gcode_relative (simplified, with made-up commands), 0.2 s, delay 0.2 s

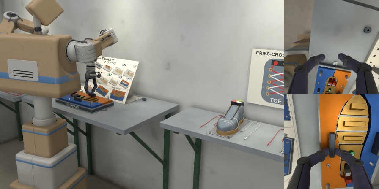R 376 -79 65, -8 1 -100, -96 28 8, 7, tips 0 -12 145, 0 12 146. L 350 240 160, 0 0 -100, 100 -1 0, 30, tips 0 23 146, 0 -23 147. Base. Camera -1235 -1091 593, 89 36 -28, 37 -93 0

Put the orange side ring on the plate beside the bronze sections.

T1 G91 G1 X-0.2 Y-0.4 Z4.4 A0.0 B0.0 C0.0 S17.7
T1 M100 (thumb) 0.0 -6.6 0.4
T1 M100 (index) 0.0 7.6 0.1
T2 G91 G1 X35.2 Y10.9 Z-20.2 A-2.4 B-0.2 C7.1 S40.8
